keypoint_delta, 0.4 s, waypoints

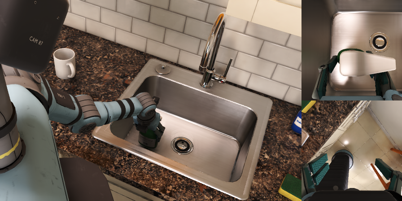R 413 663 267, 0 100 0, 36 0 -93, 120. L 90 959 858, 15 93 35, 92 0 -40, 76. Camera 1789, 7 68 73, 99 -10 0

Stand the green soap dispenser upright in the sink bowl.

R500500499497499504500499496 L498514499492501506510501497
